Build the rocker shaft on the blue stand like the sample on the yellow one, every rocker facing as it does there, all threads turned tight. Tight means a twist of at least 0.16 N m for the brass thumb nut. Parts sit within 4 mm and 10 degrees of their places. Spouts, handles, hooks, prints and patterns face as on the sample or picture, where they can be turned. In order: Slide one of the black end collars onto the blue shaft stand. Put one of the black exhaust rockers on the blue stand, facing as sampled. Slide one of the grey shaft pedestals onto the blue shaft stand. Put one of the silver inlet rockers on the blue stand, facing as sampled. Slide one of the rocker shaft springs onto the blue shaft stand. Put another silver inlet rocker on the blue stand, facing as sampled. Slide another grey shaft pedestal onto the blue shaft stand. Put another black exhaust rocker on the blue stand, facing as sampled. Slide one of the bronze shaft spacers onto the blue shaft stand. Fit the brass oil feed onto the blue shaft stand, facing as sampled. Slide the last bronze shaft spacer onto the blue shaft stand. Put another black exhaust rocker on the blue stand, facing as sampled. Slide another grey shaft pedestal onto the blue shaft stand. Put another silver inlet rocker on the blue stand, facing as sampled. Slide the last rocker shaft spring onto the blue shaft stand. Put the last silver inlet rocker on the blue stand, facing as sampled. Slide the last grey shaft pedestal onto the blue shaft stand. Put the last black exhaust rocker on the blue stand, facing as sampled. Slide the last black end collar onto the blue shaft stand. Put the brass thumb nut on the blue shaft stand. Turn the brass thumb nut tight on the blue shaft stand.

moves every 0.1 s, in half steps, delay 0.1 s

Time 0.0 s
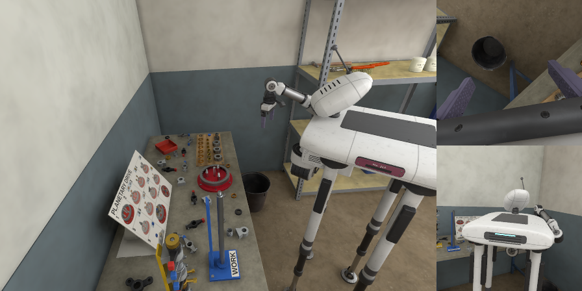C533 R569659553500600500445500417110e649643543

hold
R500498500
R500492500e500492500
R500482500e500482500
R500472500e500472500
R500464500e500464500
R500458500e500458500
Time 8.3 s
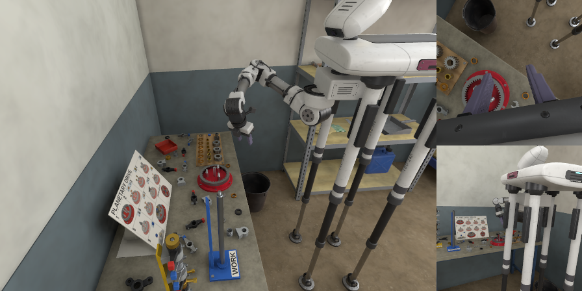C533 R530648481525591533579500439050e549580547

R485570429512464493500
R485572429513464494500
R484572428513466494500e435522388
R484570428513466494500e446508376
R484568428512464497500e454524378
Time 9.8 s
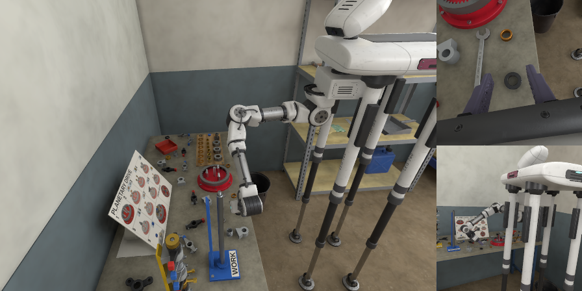C533 R519698431486571569598500520050e520607466

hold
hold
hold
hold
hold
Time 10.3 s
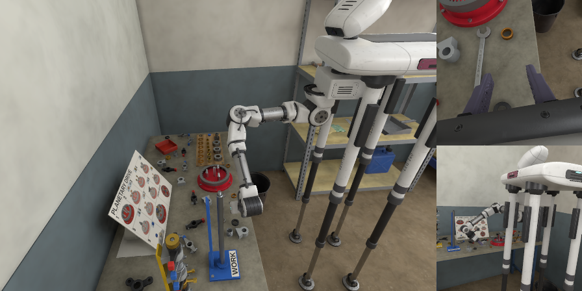C533 R519698430486571569598500520050e520607466

R497500488
R491502470
R485502448
R481500434
R483500440e517508450
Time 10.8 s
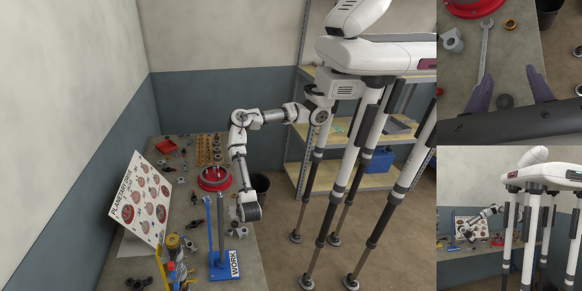C533 R516698421486571569598500520050e522610459

R490502460
R493500481
hold
hold
R500500500
R500502500
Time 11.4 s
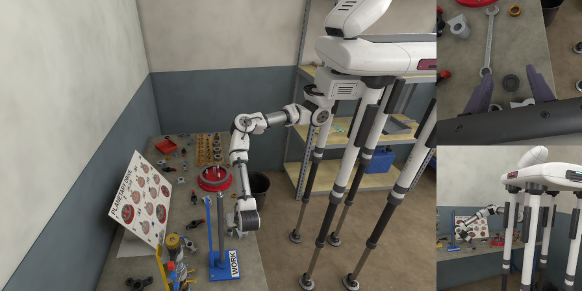C533 R515698415486571569598500520050e523611454

R498508501
R497518502501500502500
R493532504
R493540504
R496540505
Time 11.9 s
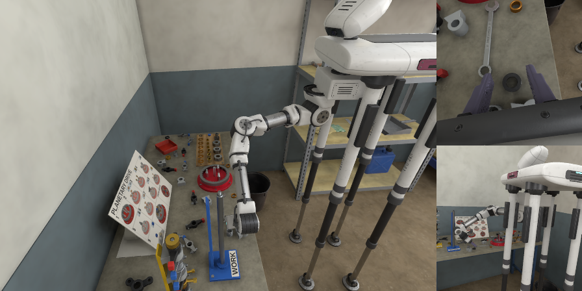C533 R514703416485570569598501520050e524614453

R497532502
R500524500
R500514500
R500506500
hold
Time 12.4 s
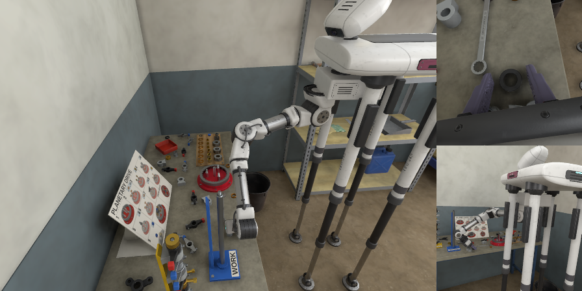C533 R514709416485570569598501520050e524619452

R500500500498498501473
hold
R500500500500500500500
hold
hold
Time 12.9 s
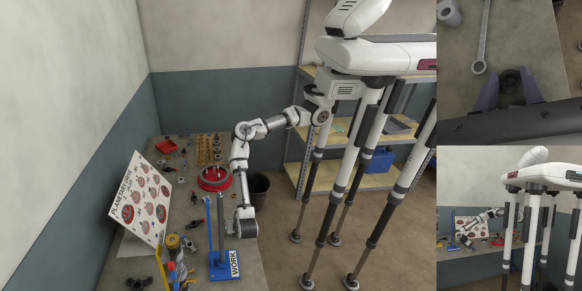C533 R513710416485571569598501521032e524619452

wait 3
R500492500
R500480500e498482504
R499460498499498498500e496468505
R499442494501494497500e496456505
R500424484500484500500e498448501
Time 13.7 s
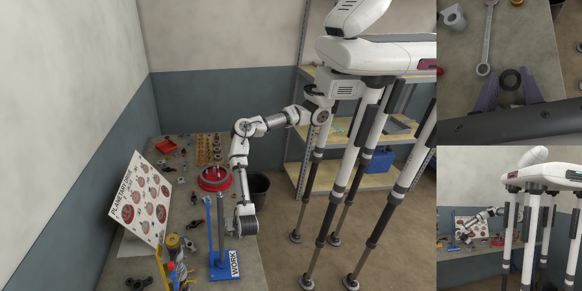C533 R513704416484571568598500522032e524616453

R501412474500474500500e502440499
R501406467500466500500e507428496
R502410464500462500500
R501414462499462498500
R500420461499462498500
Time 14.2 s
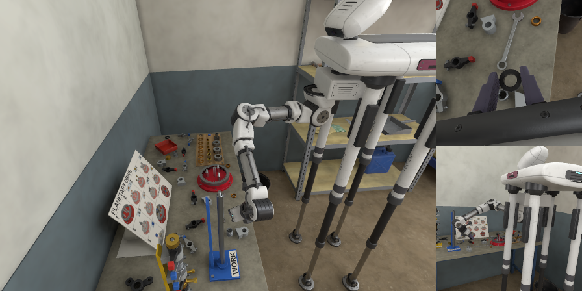C533 R514681408467572561588501547032e525600453

R500424461498462501500e513442499
R501424460498462501500e516440500
R500424458499460498500e515446502
R498424457499460498500e516448504
R494422455500462500500e518448506
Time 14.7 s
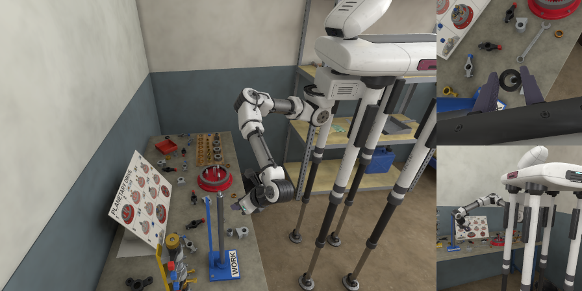C533 R514661398448573545566500575032e528585453

R493422453500462500500e519450508
R493420453500462500500e515458510
R492418451501460502500e503480517
R490418448499460503500e499488517
R489420446499462503500e495498515
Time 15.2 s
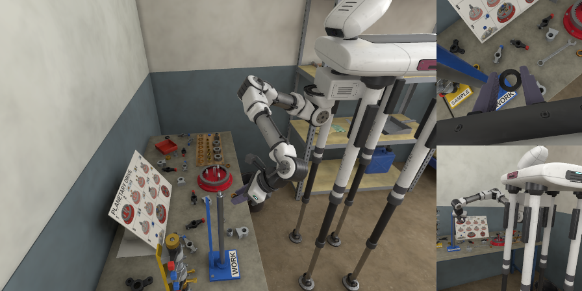C533 R512640385435572525536500593032e531574456

R488416444499462503500e497496511
R486416445501462502500e495504510
R485418448499462503500e500496507
R486426450499466503500e499500505
R491444461499474503500e496510500
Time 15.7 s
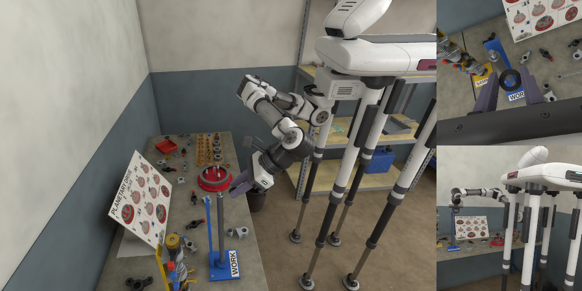C533 R509616370429571499500500600032e531573459

R493464474499484503500e495510499
R496484489501492502500
R498494497
hold
hold
R487502501497500499500
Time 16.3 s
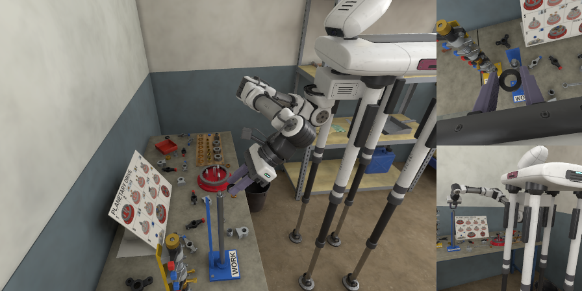C533 R508611366429570494492500600032e530574458

R471504506
R457510510
R454518509
R468524505
R488528503
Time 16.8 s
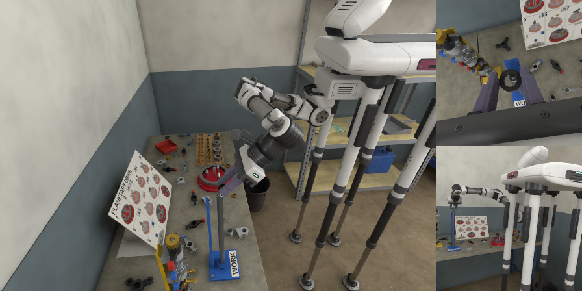C533 R500613368429570493492501600032e528577461

R500528500
R502534499
R499552498e495518499
R499576498e491530496
R502596499e489540493
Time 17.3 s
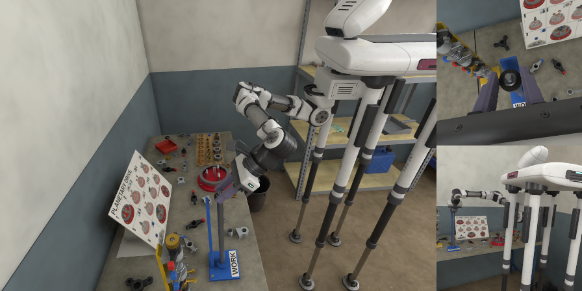C533 R498623368429570494492501600032e526581461

R502608499e486552492
R501614497e488554488
R501614497e490556487
R501614497e493554485
R501616497
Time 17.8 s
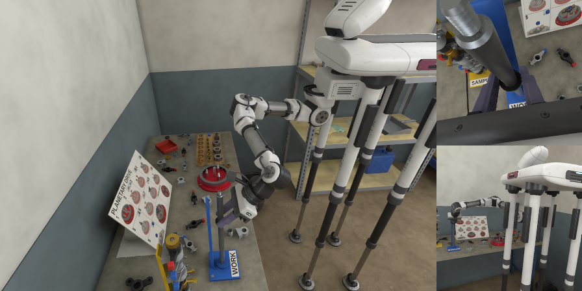C533 R498650368429570494492501600032e523594459

R501614497
R501614497
R501610497
R501606497e506556480
R501596497e508548479
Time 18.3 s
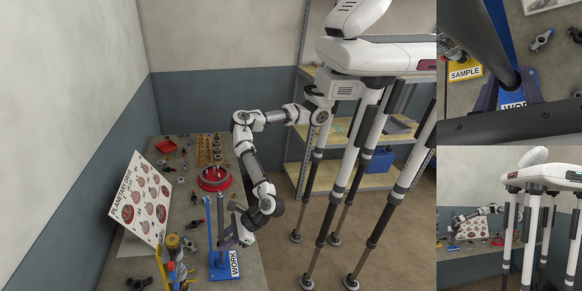C533 R498683368429571494492501600032e523613455

R500584496
R500566496
R501550495
R501534495
R501520495500500500514
